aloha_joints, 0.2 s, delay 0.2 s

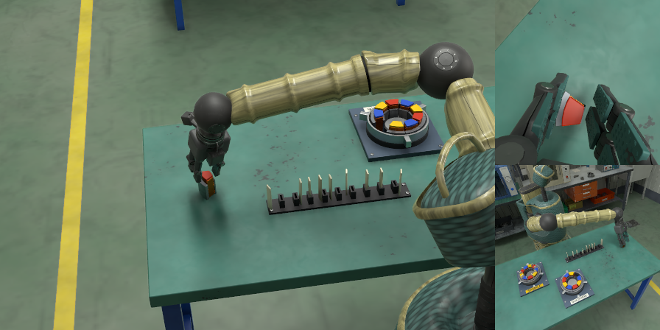R joints 122 16 66 87 98 71 74, 857 62 71, 41 -5 -91, -11 -99 0, 35. Torso joints 404. Base. Camera -492 737 1234, 68 -40 -61, -54 -84 -6
[2.136, 0.275, 1.152, 1.522, 1.712, 1.243, 1.292, 0.31, 0.404, 0.000, 0.000, 0.000]

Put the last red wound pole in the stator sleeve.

[2.136, 0.275, 1.153, 1.521, 1.713, 1.244, 1.291, 0.00, 0.404, 0.000, 0.000, 0.000]
